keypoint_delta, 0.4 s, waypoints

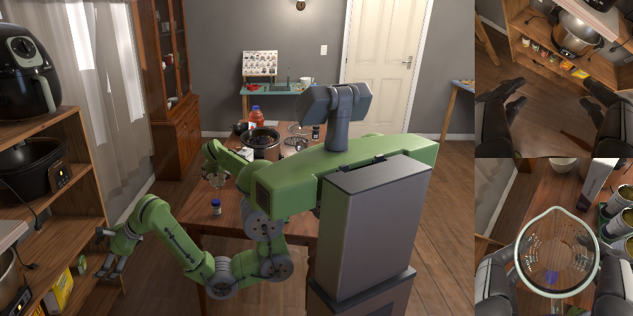R -121 709 1341, -4 76 64, 100 0 6, 70, tips 18 -40 146, 18 45 147, -18 46 147, -18 -40 147. L -421 666 746, -71 70 8, -24 -35 91, 91, tips 18 54 146, 18 -53 147, -18 -54 147, -18 54 146. Base. Camera 905, -1 42 91, 100 3 0

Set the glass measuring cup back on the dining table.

R500499500514501501484501499t500515498i502475497m502474497r502524496 L500500500 B526586461
